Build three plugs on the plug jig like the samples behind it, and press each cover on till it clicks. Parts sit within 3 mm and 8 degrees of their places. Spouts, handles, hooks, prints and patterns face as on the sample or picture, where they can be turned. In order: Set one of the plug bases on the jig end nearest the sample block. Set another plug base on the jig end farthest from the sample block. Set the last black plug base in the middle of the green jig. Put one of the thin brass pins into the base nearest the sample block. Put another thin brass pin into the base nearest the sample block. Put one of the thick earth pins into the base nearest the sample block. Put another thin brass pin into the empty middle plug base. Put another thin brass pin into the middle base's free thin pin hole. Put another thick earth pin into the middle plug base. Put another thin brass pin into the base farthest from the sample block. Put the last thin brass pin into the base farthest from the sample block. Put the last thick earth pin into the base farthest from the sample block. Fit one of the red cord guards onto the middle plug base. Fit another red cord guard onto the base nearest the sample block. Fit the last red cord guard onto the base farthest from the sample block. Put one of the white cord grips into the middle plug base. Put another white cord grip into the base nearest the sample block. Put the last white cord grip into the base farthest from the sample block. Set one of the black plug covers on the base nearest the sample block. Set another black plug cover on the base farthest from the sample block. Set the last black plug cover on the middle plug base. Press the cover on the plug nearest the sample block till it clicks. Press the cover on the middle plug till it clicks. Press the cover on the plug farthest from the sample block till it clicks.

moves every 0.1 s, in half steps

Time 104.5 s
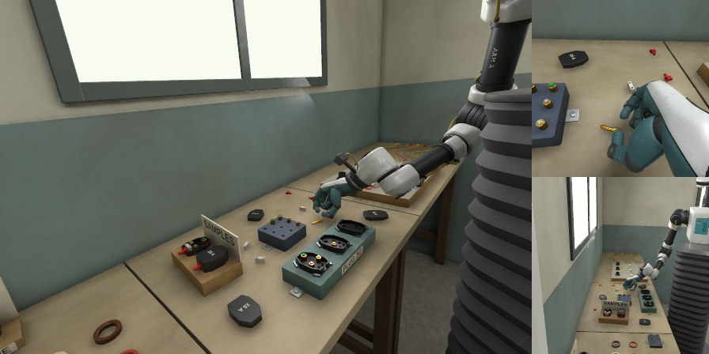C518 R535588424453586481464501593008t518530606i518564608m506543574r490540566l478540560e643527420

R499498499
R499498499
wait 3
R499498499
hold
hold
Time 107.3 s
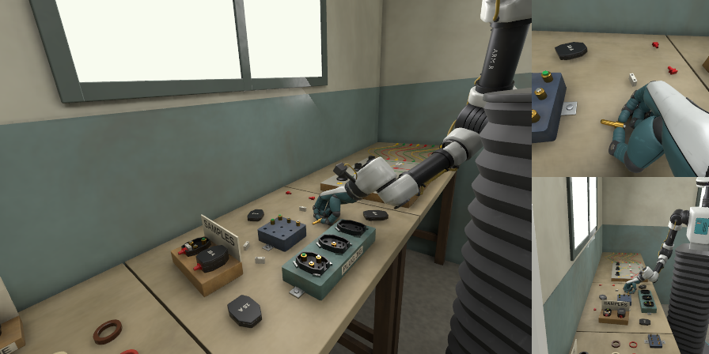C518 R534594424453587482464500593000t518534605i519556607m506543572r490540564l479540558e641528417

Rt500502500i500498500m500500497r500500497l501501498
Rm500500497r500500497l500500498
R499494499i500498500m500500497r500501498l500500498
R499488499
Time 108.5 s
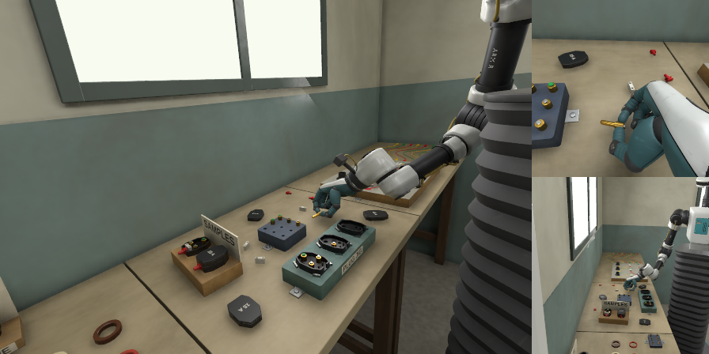C518 R534588424453587482464500593001t518534606i519556608m506543567r490541560l479540555e643527419

hold
R497482494500494497500
R497468491503486494500
R496464482509470486500
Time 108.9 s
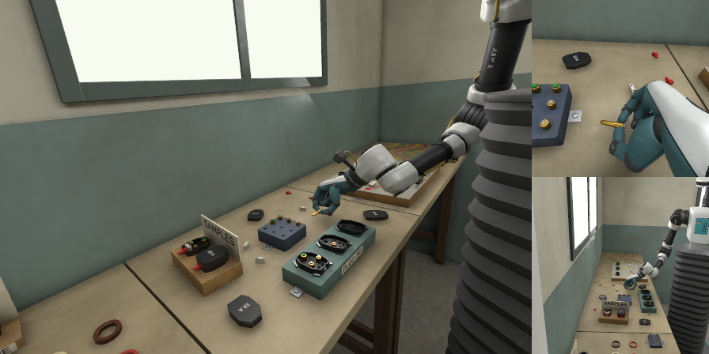C518 R534586424455587481460500592000t518534606i519556608m506543567r490541560l479540555e643526421

R496472476514454480500
R493476470517444478500
R493478467519442479500
R493480465523440480500
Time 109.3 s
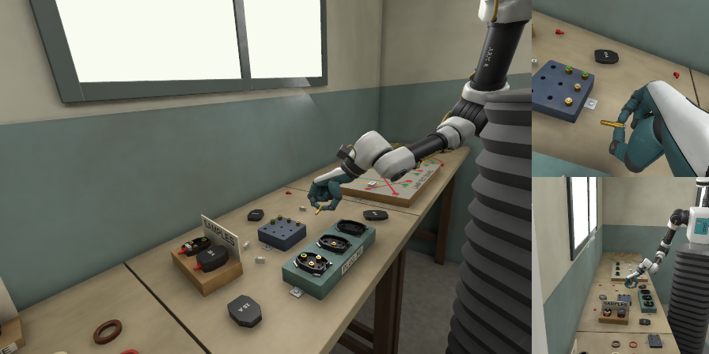C518 R534581418476595479431499572001t518534606i519556608m506543567r490541560l479540555e642524425

R495482463526440483500
R496484465526440486500
R496484465527442487500
R496484465528440492500
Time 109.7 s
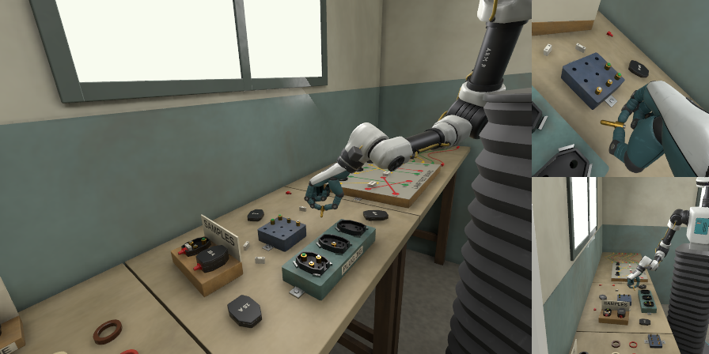C518 R534578412493599490407497538001t518534606i519556608m506543567r490541560l479540555e639525425

R497486463528440495500
R500486463530440499500
R500486463530442502500
R500488463530440504500
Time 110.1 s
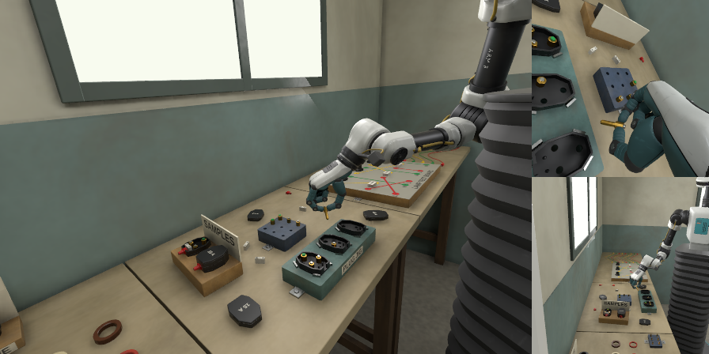C518 R534576406495600508400495496001t518534606i519556608m506543567r490541560l479540555e639527420

R500490463528440506500
R503490463528442509500
R505490465527442513500
R506490466525440514500
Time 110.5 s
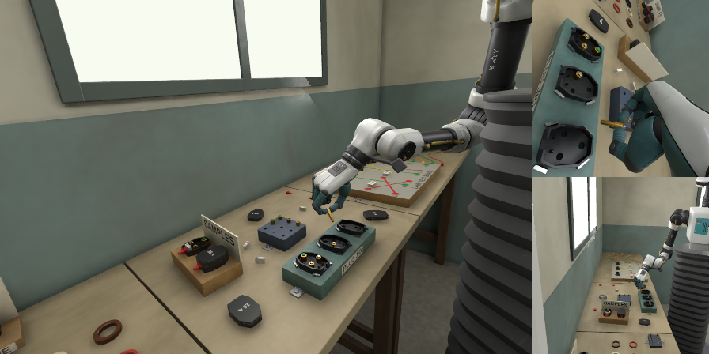C518 R534574399482596523411494456000t518534606i519556608m506543567r490541560l479540555e641529415

R504492468522440517500i500497498r500500499
R504492468521440521500t501503499i501497498m500501499r500501498l500501499
R506494469520440523500i501496497m500501498l500501498
R504494470515442524500t500504498i501496498m500501498r499501498
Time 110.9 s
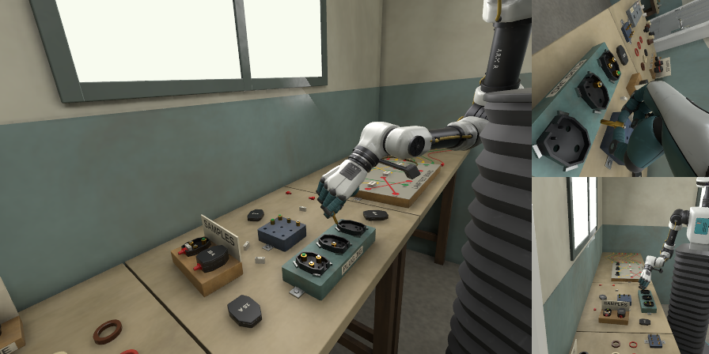C518 R534573393459588525437493422001t518534606i519556607m506544566r490542559l478541554e645527416

R503494472514440526500m500501498r499501498l500501498
R504496473511440528500t500505498m500500498
R504498473508440528500i501496498r500501498
R503500475504442527500
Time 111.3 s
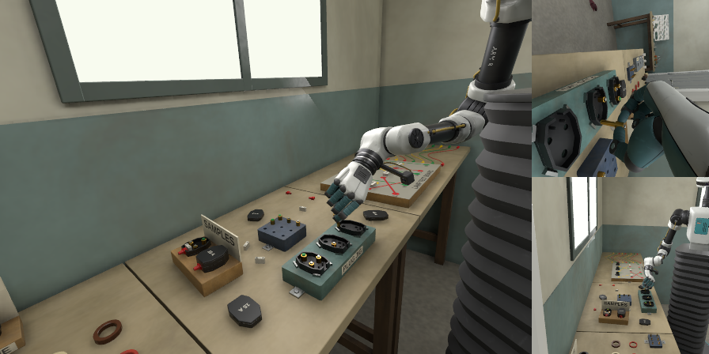C518 R535572387435576509476491403000t517535606i519556608m506545564r490543557l478542552e645523426

R502502476501444527500
R500506477500446525500
R500508477498448524500
R499512482496458518500
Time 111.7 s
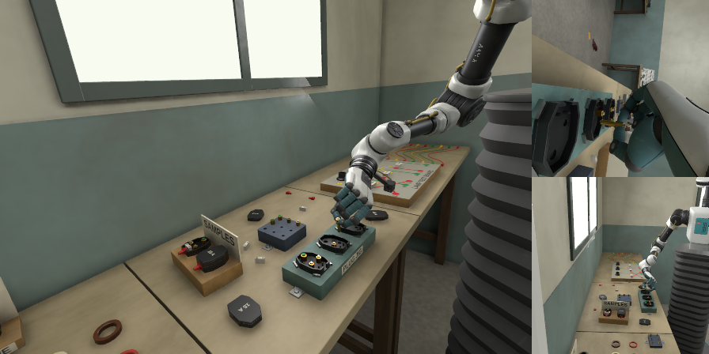C518 R535572382424563483515491401000t517535606i520556608m506545563r490543556l478542552e637517438

R499518487494468514500
R497516491497480508500
Rt501504498
Rt501502499i500498499m500500501r500499501
